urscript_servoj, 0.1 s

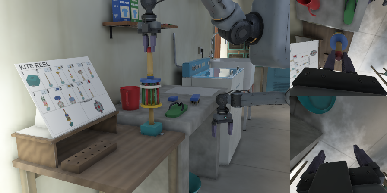R joints 9 -7 -40 76 -2 -88 42, 389 51 598, 0 0 -100, 0 -100 0, 94. L joints 20 135 -17 119 -75 40 -114, 289 517 1103, 1 0 -100, -70 -72 0, 25. Torso joints 337. Base. Camera -897 925 1147, 93 -30 -21, -31 -95 -3
servoj([0.1568, -0.1288, -0.6939, 1.3248, -0.0309, -1.5273, 0.7347]) # right
rq_move(0) # right
servoj([0.3477, 2.3486, -0.2907, 2.0700, -1.3030, 0.6964, -1.9961]) # left
rq_move(188) # left
set_torso([0.337])
set_base([0.000, 0.000, 0.0000])

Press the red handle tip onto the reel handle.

servoj([0.3436, 2.3496, -0.2891, 2.0683, -1.3045, 0.6986, -1.9974]) # left
rq_move(148) # left
set_base([0.000, 0.000, 0.0004])
